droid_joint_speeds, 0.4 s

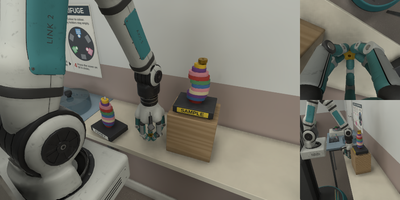R joints 9 12 141 0 27 -74, 390 -49 49, 0 0 -100, 42 91 0, 20, tips 0 -16 146, 13 -4 146, 11 13 146, -12 17 147, -18 -6 147. Torso joints 637. Camera -78 -296 523, 76 40 -51, 45 -89 -3

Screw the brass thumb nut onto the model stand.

[-0.05, -0.19, 0.00, 0.00, 0.19, -0.15, 0.97, 0.000, 0.000, 0.000, 0.000, 0.000, 0.000, 0.000, 0.000, 0.000, 0.000, 0.000, 0.000, 0.000, 0.000, 0.000, 0.000]
